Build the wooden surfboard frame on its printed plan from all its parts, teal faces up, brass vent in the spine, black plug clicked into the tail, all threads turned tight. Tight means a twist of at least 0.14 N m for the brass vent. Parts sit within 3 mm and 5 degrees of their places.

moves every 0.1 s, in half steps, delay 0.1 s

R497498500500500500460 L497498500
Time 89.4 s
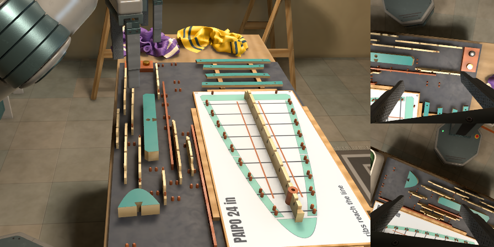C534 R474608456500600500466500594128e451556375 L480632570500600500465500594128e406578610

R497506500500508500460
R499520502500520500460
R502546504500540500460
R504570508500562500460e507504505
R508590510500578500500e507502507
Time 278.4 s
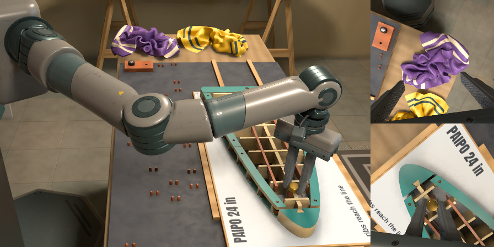C534 R573669434500600500431500572024e490621426 L469632669500600500441500581128e387578688

hold
hold
hold
hold
R497494500500500500510
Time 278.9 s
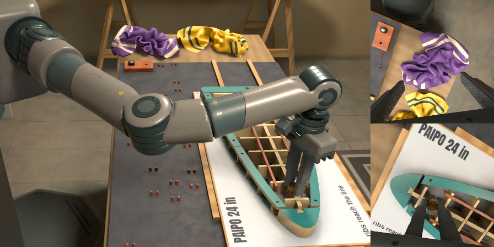C534 R573669434500600500456500590024e490621426 L469632669500600500441500581128e387578688

R497494500501500498509
hold
R497498500500500500500
R497498500500498500500
R497498500500484500500
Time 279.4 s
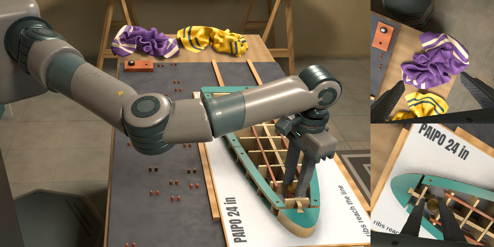C534 R573669434500600500456500590033e489621425 L469632669500600500441500581128e387578688

R497498500500464500500
R496498499500428500500
R497498500498394499500
R497498500498370499500
R497498500498360499500
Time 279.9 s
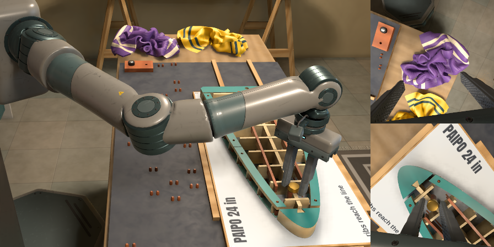C534 R573669434500600500422500562033e490621426 L469632669500600500441500581128e387578688

R497498500498358499500
R497496500500358500500
R497496500500356500500
R497496500500356500500
R497498500500356497500
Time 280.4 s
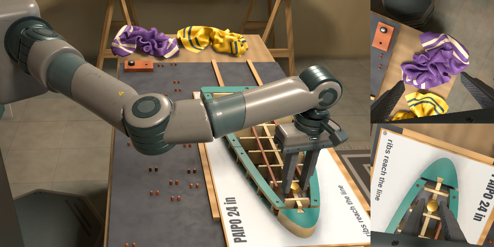C534 R573669434500600500407500465033e490621426 L469632669500600500441500581128e387578688

R497496500500358497500
R497496500498358499500
R497496500498358499500
R497498500500356500500
R497498500500356500500
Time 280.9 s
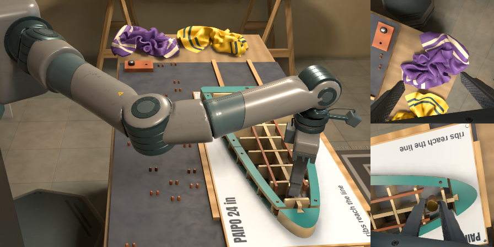C534 R573669434501600500483500401033e489621425 L469632669500600500441500581128e387578688

R496498499500356500500
R496496502498356499500
R496496502498356499500
R497496500500358500500
R497496500500358500500
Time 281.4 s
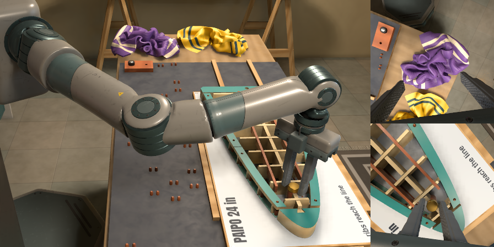C534 R573669434501600500577500436033e489621425 L469632669500600500441500581128e387578688

R497498500500358500500
R497498500500356500500
R497498500498364499500e503494502 Le506504499
R497496500500402500500
hold
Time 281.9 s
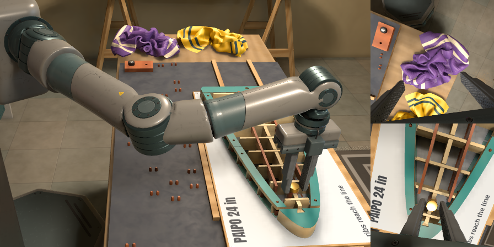C534 R573669434500600500595500531033e490621426 L469632669500600500441500581128e387578688

R496496499500482500500
R494498501500496500467
hold
hold
hold
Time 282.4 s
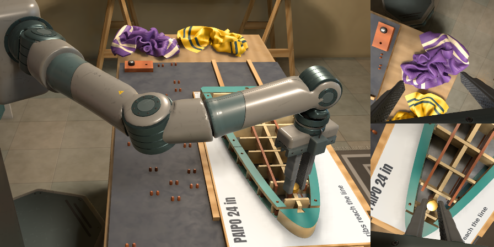C534 R573669434500600500590500544024e489620425 L469632669500600500441500581128e387578688

R497498500501508498500
R497498500500544500500
R497498500500586500500
R497498500500616500500
R499496502501630498500
R499496502501634498500
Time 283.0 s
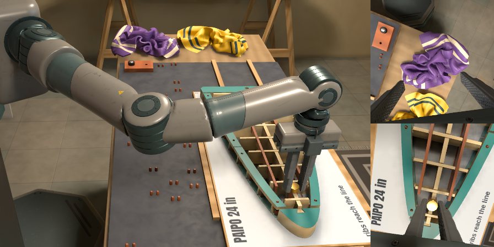C534 R572669434500600500600500507024e490620426 L469632669500600500441500581128e387578688

R499496502501636498500
R499496502500636500500
R499496502500636500500
R499496502501636498500
R499496502501634498500
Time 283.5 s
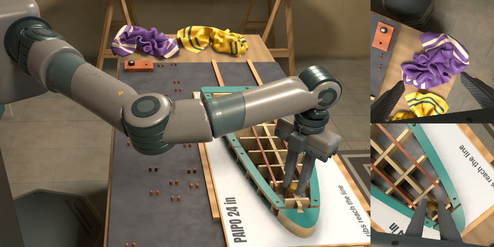C534 R572669434500600500562500421024e490621426 L469632669500600500441500581128e387578688

R499496502501634498500
R500496500501636498500
R500496500501636498500
R500496500501636498500
R500496500501636498500
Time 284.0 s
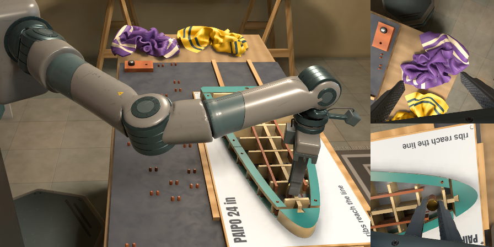C534 R572669434500600500469500405024e489621425 L469632669500600500441500581128e387578688

R500496500501636498500
R498496499501636498500
R498496499501636498500
R498496499501636498500
R498496499501636498500
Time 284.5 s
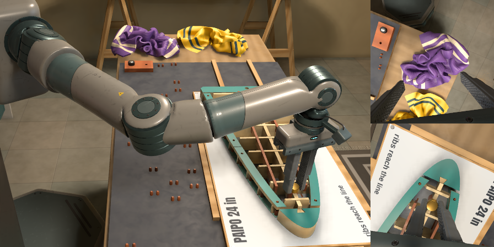C534 R572669434500600500404500473024e490621426 L469632669500600500441500581128e387578688

R498496499500634500500
R498496499500634500500e505498503
R498496499500636500500
R497496500500628500500
R497496500500592500500
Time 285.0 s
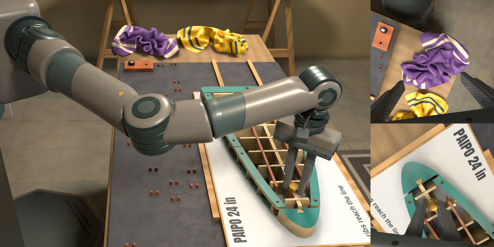C534 R573669434500600500424500565024e490621426 L469632669500600500441500581128e387578688

R497496500500550500500
hold
hold
hold
hold
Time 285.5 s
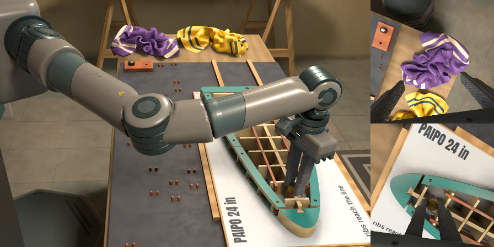C534 R573669434500600500456500590024e490621426 L469632669500600500441500581128e387578688

hold
hold
R496494499
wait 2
R496494499500500500510
R496494499500500500509
hold
R497498500
R497500500500492500500
R497500500500476500500
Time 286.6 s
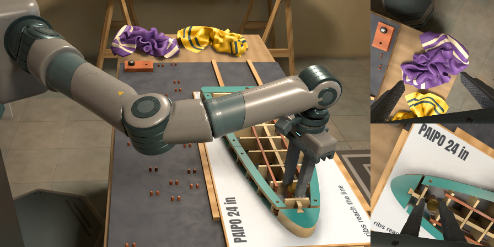C534 R572669434500600500456500590033e490621426 L469632669500600500441500581128e387578688

R497498500500446500500
R497498500500412500500
R497498500500384497500
R497498500500368497500
R497496500498362499500
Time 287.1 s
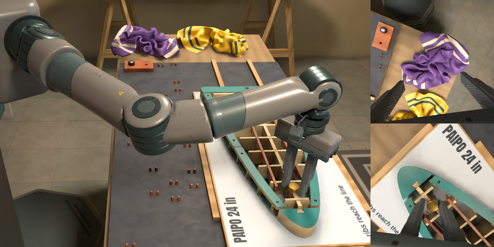C534 R573669434500600500422500563033e490621426 L469632669500600500441500581128e387578688

R496496499498360499500
R497496500500360500500
R497498500500360500500
R497498500500360500500
R497498500498360499500
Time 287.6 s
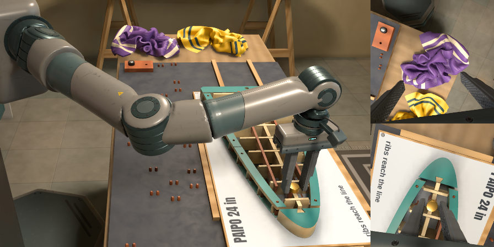C534 R573669434500600500405501468033e489621425 L469632669500600500441500581128e387578688

R497496500498362499500
R497496500498362499500
R497496500500360500500
R496496502500360500500
R497496500500360500500
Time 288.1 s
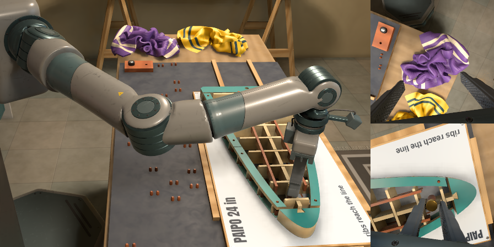C534 R573669433500600500477500403033e489621425 L469632669500600500441500581128e387578688

R497498500501360498500
R497498500501360498500
R497498500500362500500
R497496500498362499500
R497496500498360499500
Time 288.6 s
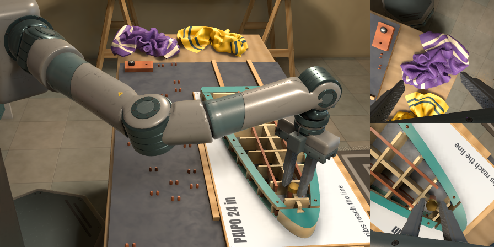C534 R573669434500600501570500429033e489621425 L469632669500600500441500581128e387578688

R496496502500384500500
R494498501500428500500
R496498499500468500500
hold
R497496500500498500467
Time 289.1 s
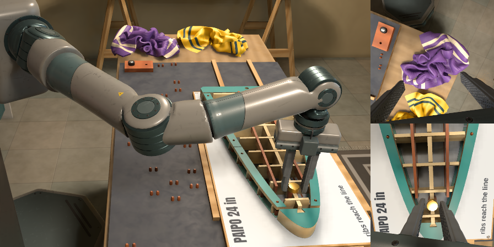C534 R572669434500600501600500492033e489621425 L469632669500600500441500581128e387578688

hold
hold
hold
R497496500500524500500
R497496500500564500500
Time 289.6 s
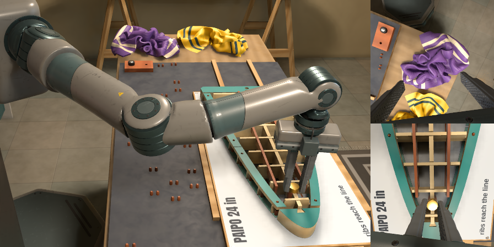C534 R572669433500600501600500493024e489621425 L469632669500600500441500581128e387578688

R497496500500602500500e502496501 Le504502498
R497496500500624500500
R497496500500630500500
R497496500500632500500
R499496502501632498500
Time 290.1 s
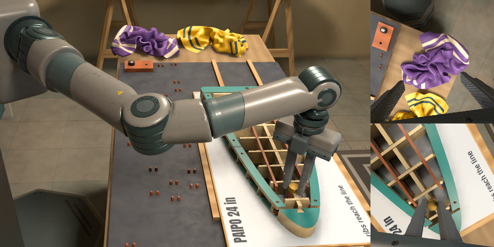C534 R572669434500600500575500434024e489621425 L469632669500600500441500581128e387578688

R500496500501632498500
R500496500501632498500
R500496500501634498500
R500496500501634498500
R498496499501634498500
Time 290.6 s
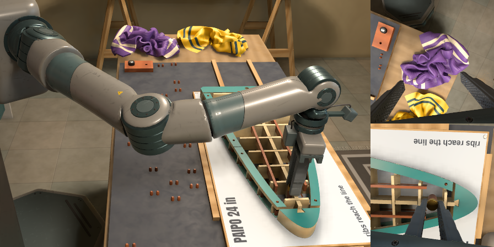C534 R572669434500600500489500401024e489621425 L469632669500600500441500581128e387578688

R500496497501632498500
R500496497501632498500
R500496497501632498500
R500496497501634498500
R500496497501634498500
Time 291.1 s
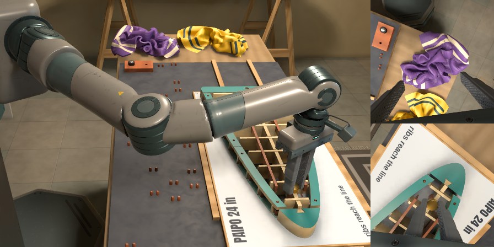C534 R572669434500600500412500452024e490621426 L469632669500600500441500581128e387578688

R498496496500634500500
R498496496498624499500
R497496498498610499500
R497496498500596500500
R495496497500588500500
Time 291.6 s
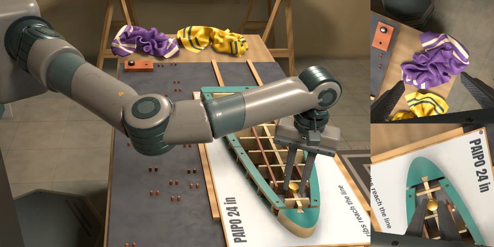C534 R573669434500600501409500541024e490621426 L469632669500600500441500581128e387578688

R495496497500584500500
R495496497500584500500
R495496497500572500500
R495496497499546502500
hold
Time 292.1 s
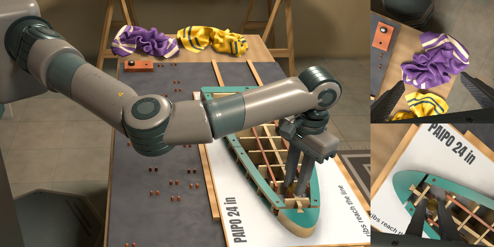C534 R573669434501600501448500585024e489622425 L469632669500600500441500581128e387578688

hold
hold
hold
R498496499500502497510
R498496499500502497509
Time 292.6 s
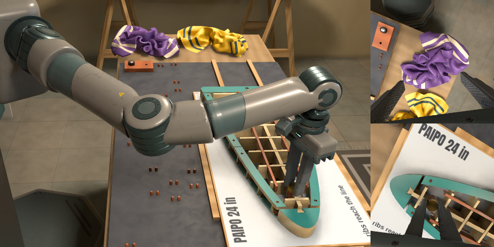C534 R572669434500600500456500590027e490622426 L469632669500600500441500581128e387578688

R497496500
R496496502500500500500
hold
hold
hold
R497480500
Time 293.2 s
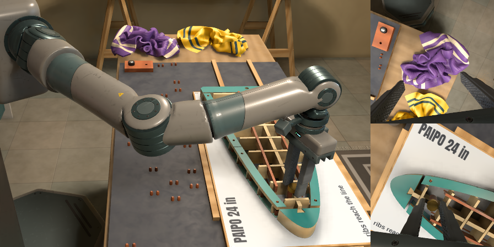C534 R572669434500600500456500590033e489622425 L469632669500600500441500581128e387578688

R494462505500498500503
R477450533500486500500
R457452565500474500500
R435466596500460500500
R420482617500452500500
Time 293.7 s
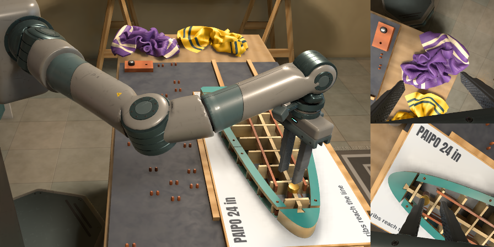C534 R569662440501600500448500586036e489621425 L469632669500600500441500581128e387578688

R412494629500446500500
R408500634502444501500
R410500635502444501500
R408500634500444503500
R410500635500444503500
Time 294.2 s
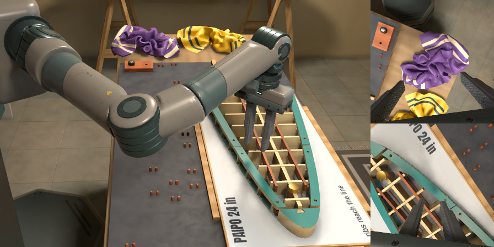C534 R552661466502600499420502560036e484618420 L469632669500600500441500581128e387578688

R407500635502444504500
R408500634503444502500
R408502634503444502500
R410500635502444501500e558530560
R410500635500444503500e566530573
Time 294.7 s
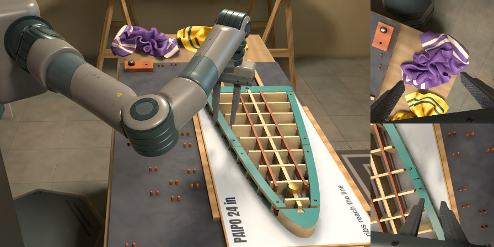C534 R534662494501600500403501524036e489622425 L469632669500600500441500581128e387578688

R409500636500444503500e569520580
R409500636500444503500e570504588
R410500635502444501500e568482594
R408500634502444501500e567462599
R408500634502444501500e562446607 Le506502499
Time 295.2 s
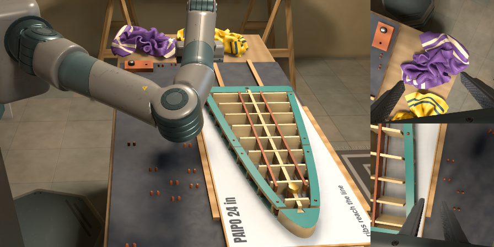C534 R516662522501600500401501484036e503624441 L469632669500600500441500581128e387578688

R408498634500444503500e560436620
R408500634500446503500e557446631
R408500634502446501500e553458644
R408500634502446501500e544454653
R408500634502444501500e535458662
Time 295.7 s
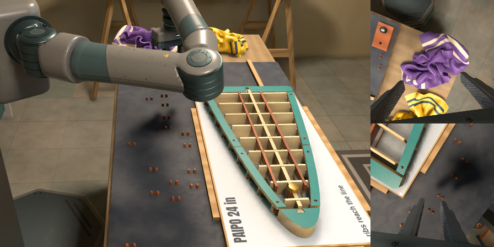C534 R498663550501600499415500447036e515614466 L469632669500600500441500581128e387578688

R408500634502444501500
R410500635502444501500
R411500633502444501500
R411500633502446501500
R410500632502446501500
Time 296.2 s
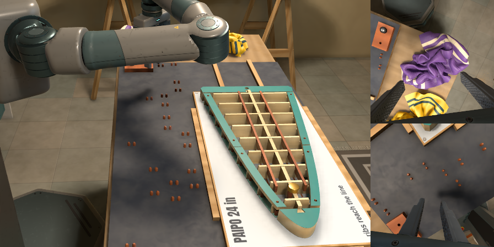C534 R480663578500600499443500418036e521607502 L469632669500600500441500581128e387578688

R411502630502446501500
R414508626502448501500
R422516614502452501500
R441526583503464500500
R464532551503478500500
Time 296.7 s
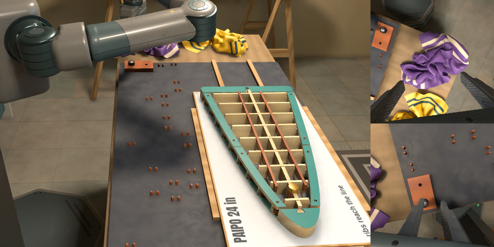C534 R462665604500600499477499403036e515608536 L469632669500600500441500581128e387578688

R485526521503490500500
hold
R498504499
R498500499
hold
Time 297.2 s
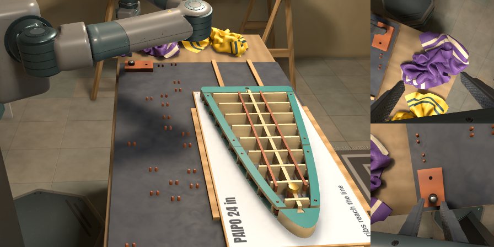C534 R459669609500600500484500401036e512611544 L469632669500600500441500581128e387578688

hold
hold
hold
R501500496
R502500494
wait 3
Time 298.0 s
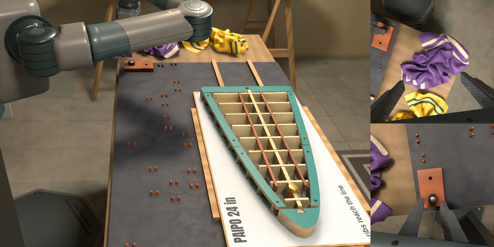C534 R459669609500600500484500401036e513611544 L469632669500600500441500581128e387578688

R500508497e501504498
R501520496e502512497
R501534496e502518497
R501542496
R500542497
